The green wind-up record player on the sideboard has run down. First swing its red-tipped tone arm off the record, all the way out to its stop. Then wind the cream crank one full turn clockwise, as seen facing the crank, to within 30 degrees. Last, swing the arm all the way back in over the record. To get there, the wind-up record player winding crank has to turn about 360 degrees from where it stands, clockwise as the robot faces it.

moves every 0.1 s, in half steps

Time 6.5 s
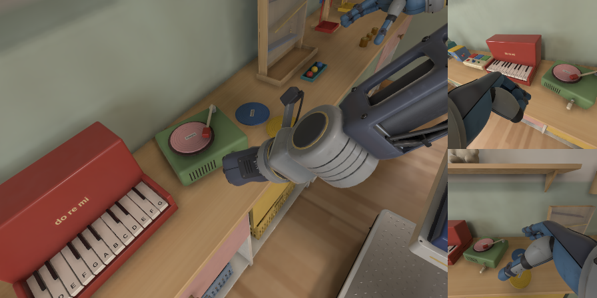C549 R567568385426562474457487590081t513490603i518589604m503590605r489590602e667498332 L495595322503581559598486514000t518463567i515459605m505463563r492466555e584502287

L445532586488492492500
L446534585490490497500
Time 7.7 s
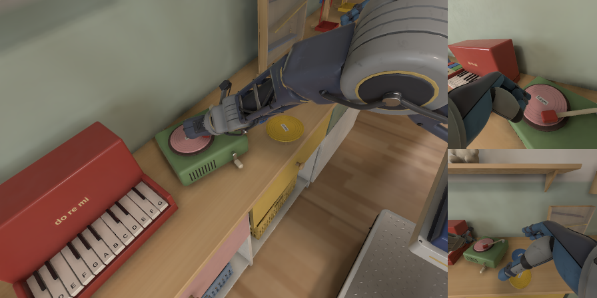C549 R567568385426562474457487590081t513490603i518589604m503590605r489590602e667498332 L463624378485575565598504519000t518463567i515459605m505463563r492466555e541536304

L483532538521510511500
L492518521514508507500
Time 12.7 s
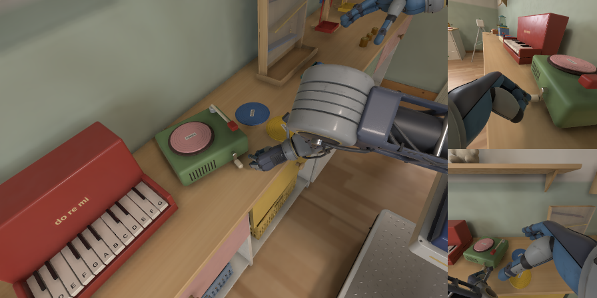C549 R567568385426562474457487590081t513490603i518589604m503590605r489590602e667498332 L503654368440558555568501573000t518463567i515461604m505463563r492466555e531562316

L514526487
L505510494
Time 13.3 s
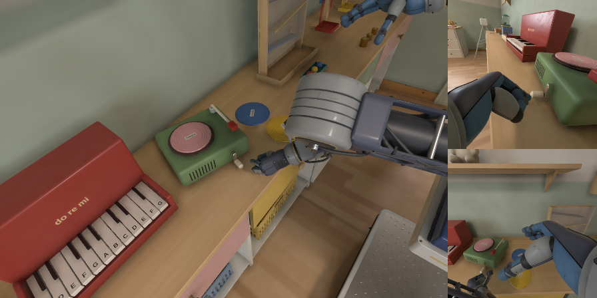C549 R567568385426562474457487590081t513490603i518589604m503590605r489590602e667498332 L503656366439558554566500575000t518463567i515461604m505463563r492466555e530566317

L494510508
L486520515
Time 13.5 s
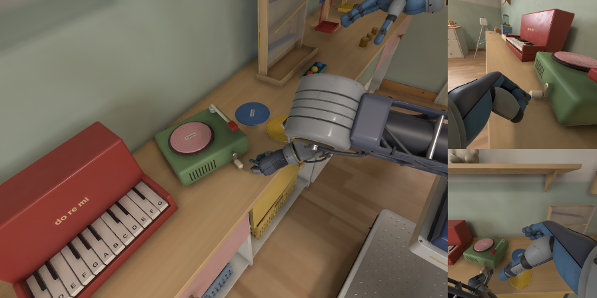C549 R567568385426562474457487590081t513490603i518589604m503590605r489590602e667498332 L502658368439558554566500575000t518463567i515461604m505463563r492466555e530566317

L481524515
L481522511
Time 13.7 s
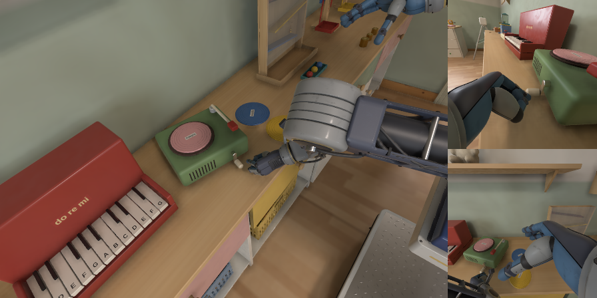C549 R567568385426562474457487590081t513490603i518589604m503590605r489590602e667498332 L500660369439558554566500575000t518463567i515461604m505463563r492466555e530569319

L479518501
L479514492
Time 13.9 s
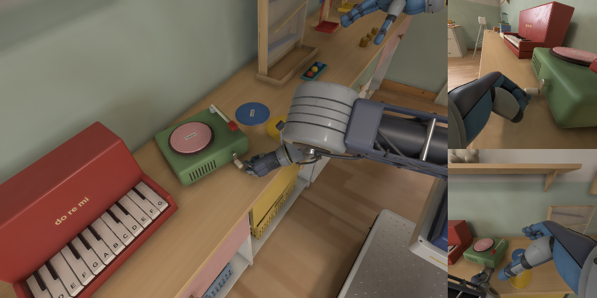C549 R567568385426562474457487590081t513490603i518589604m503590605r489590602e667498332 L498662369439558554566500575000t518463567i515461604m505463563r492466555e530570319

L479508485
L477502484
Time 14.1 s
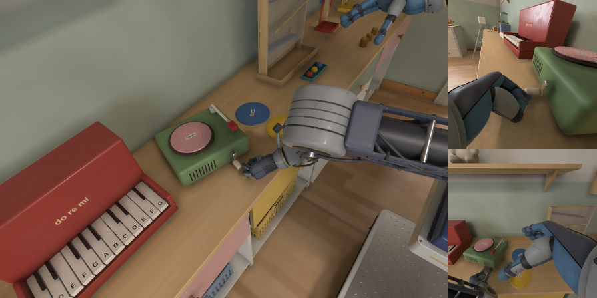C549 R567568385426562474457487590081t513490603i518589604m503590605r489590602e667498332 L495662368439558554566500575000t518463567i515461604m505463563r492466555e529571318

L475500483
L476498481
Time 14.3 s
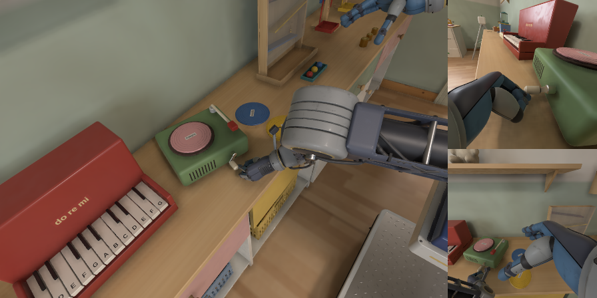C549 R567568386426562474457487590081t513490603i518589604m503590605r489590602e667498332 L493662366439558554566500575000t518463567i515461604m505463563r492466555e529570316

L478494482e493504478
L480488486i500498501e496498482
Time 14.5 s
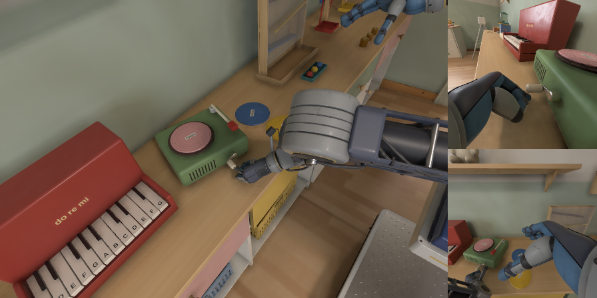C549 R567568385426562474457487590081t513490603i518589604m503590605r489590602e667498332 L490662364439558554566500575000t518463567i515461604m505463563r492466555e528570314

L487478491
L494470495i500498501
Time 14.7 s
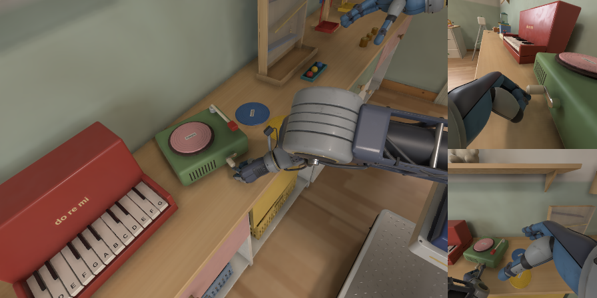C549 R567568385426562474457487590081t513490603i518589604m503590605r489590602e667498332 L489659363439558554566500575000t518463567i515460605m505463563r492466555e528568312

L500464500
L504464502
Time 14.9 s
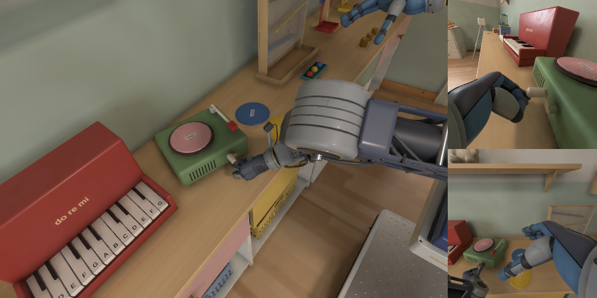C549 R567568385426562474457487590081t513490603i518589604m503590605r489590602e667498332 L489655364439558554566500575000t518463567i515459605m505463563r492466555e529564311

L512466506
L521472511i499499500
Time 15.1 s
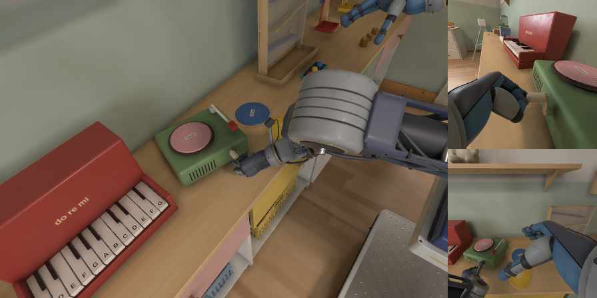C549 R567568385426562474457487590081t513490603i518589604m503590605r489590602e667498332 L490651364439558554566500575000t518463567i515459605m505463563r492466555e530561311

L525480513
L527488514
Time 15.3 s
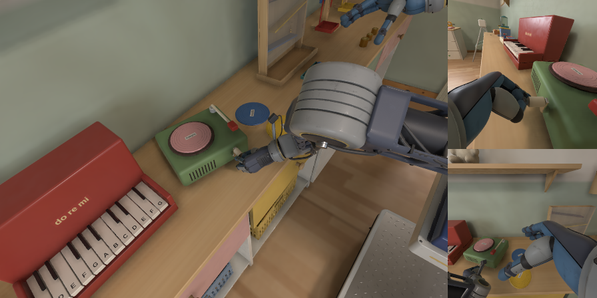C549 R567568385426562474457487590081t513490603i518589604m503590605r489590602e667498332 L493650366439558554566500575000t518463567i514460604m505463563r492466555e531559312

L528494516
L529498517
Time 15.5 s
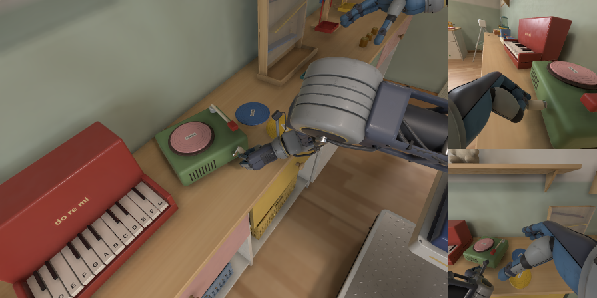C549 R567568385426562474457487590081t513490603i518589604m503590605r489590602e667498332 L495649368439558554566500575000t518463567i515460604m505463563r492466555e531559314

L529508515i499497501
L525520513i499497501e495530518
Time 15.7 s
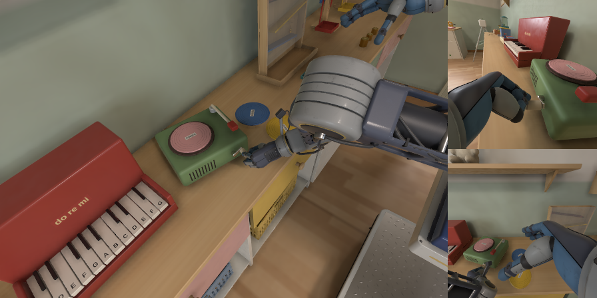C549 R567568385426562474457487590081t513490603i518589604m503590605r489590602e667498332 L498650370439558554566500575000t518463567i514459605m505463563r492466555e532559316

L518528509i500499500
L512530506i500501500
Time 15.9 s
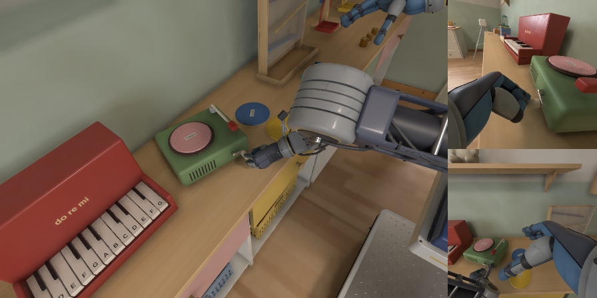C549 R567568385426562474457487590081t513490603i518589604m503590605r489590602e667498332 L500653371439558554566500575000t518463567i514459605m505463563r492466555e531563318

L506532501
L499532497i500501500
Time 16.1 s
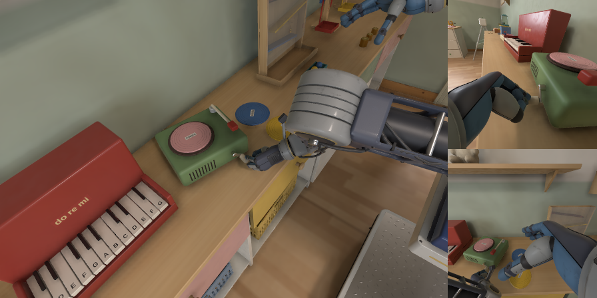C549 R567568386426562474457487590081t513490603i518589604m503590605r489590602e667498332 L500657371439558554566500575000t518463567i514459605m505463563r492466555e531566319

L493534492i500501500
L488534489
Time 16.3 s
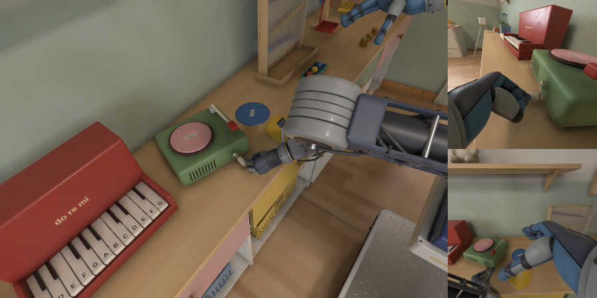C549 R567568386426562474457487590081t513490603i518589604m503590605r489590602e667498332 L499660370439558554566500575000t518463567i515460604m505463563r492466555e530568319

L488524489
L490510493i500499500
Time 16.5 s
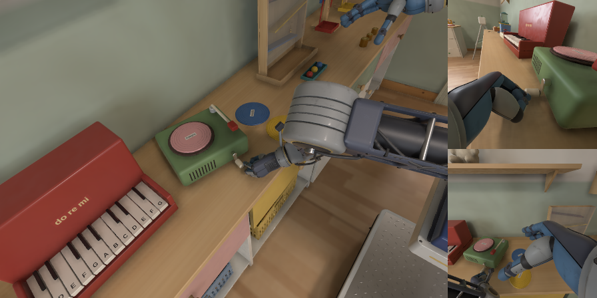C549 R567568386426562474457487590081t513490603i518589604m503590605r489590602e667498332 L498662369439558554566500575000t518463567i515461604m505463563r492466555e530571319

hold
L499500497
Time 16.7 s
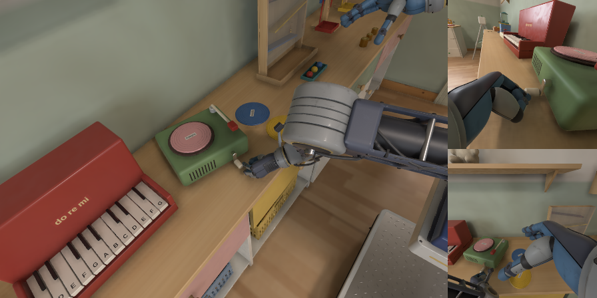C549 R567568385426562474457487590081t513490603i518589604m503590605r489590602e667498332 L497662369439558554566500575000t518463567i515461604m505463563r492466555e530571319

Li500500501
Li500499501
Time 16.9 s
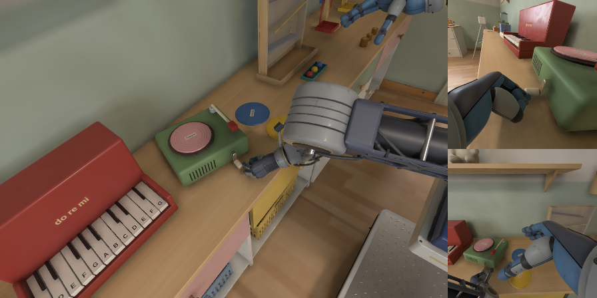C549 R567568385426562474457487590081t513490603i518589604m503590605r489590602e667498332 L497662369439558554566500575000t518463567i515460605m505463563r492466555e530571319

hold
L503498499
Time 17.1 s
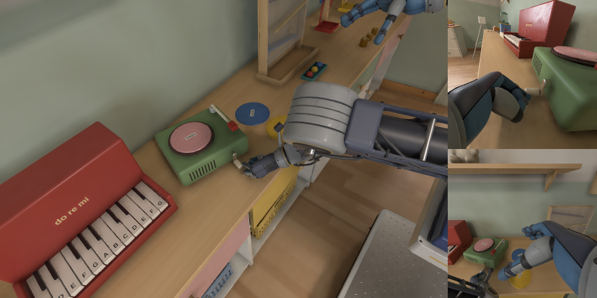C549 R567568385426562474457487590081t513490603i518589604m503590605r489590602e667498332 L497662369439558554566500575000t518463567i515460605m505463563r492466555e530571319

L512490499499502502500
L521480502496502503500
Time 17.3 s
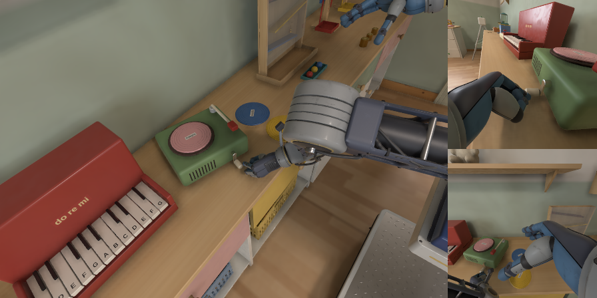C549 R567568385426562474457487590081t513490603i518589604m503590605r489590602e667498332 L498661369439558554567501574000t518463567i515459605m505463563r492466555e530570319

L530462511492504503500
L533448519489506504500e515468519
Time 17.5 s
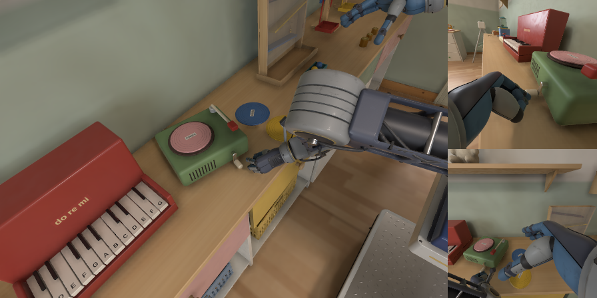C549 R567568385426562474457487590081t513490603i518589604m503590605r489590602e667498332 L502656370439559553568504573000t518463567i515459605m505463563r492466555e531567320

L529436531488506505500e519460521
L517430542486506506500e523458525
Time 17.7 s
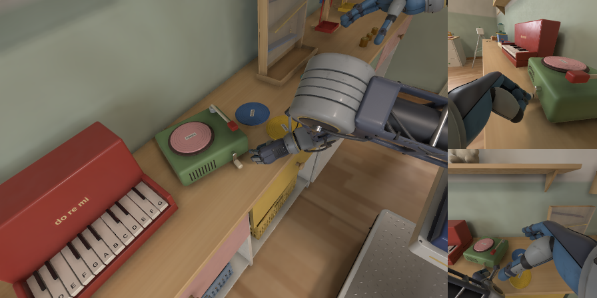C549 R567568385426562474457487590081t513490603i518589604m503590605r489590602e667498332 L504649374439560552569509571000t518463567i515459605m505463563r492466555e533562322

L504434558486508506500
L494442564486508506500
